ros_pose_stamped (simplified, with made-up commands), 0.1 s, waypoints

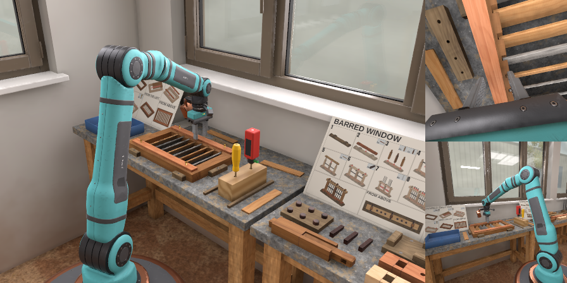R 713 -181 62, 0 0 -100, -82 58 0, 46. Camera -942 -546 797, 90 17 -41, 18 -98 -1
pose: {position: {x: 0.7133, y: -0.1805, z: 0.0619}, orientation: {x: -0.460, y: 0.888, z: 0.002, w: 0.002}}
gripper: {position: 0.0460}

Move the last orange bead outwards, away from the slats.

pose: {position: {x: 0.6559, y: -0.1396, z: 0.0804}, orientation: {x: -0.459, y: 0.888, z: 0.001, w: 0.003}}
gripper: {position: 0.0490}
